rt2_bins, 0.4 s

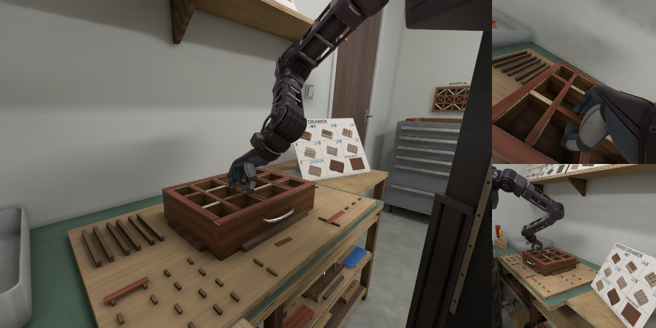R 355 -232 118, 19 16 -97, 63 -78 0, 13, tips 14 21 90, 14 58 92, 5 36 62, -9 34 55, -18 32 50. Base. Camera 370 287 322, -6 -97 -25, -100 6 0

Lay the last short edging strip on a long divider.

0 128 123 133 125 127 126 214 128 128 128 128 127 128 128 128 128 128 128 128 128 128 128 128 128 128
